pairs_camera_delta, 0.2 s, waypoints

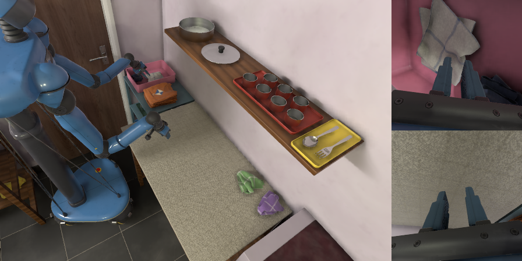R -182 28 1362, 16 40 90, -84 -42 34, 30. L -393 -446 1820, 41 35 84, -74 67 8, 20. Base. Camera 1147, 7 -66 -75

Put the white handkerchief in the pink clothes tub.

R: position x=+1 y=+0 z=+0 rotation rx=-0.3 ry=-0.3 rz=+0.8 grip=-1 | L: position x=+33 y=-18 z=-35 rotation rx=-1.3 ry=-1.3 rz=+5.3 grip=+11 | base forward=+0 left=+1 turn_left=+0.0
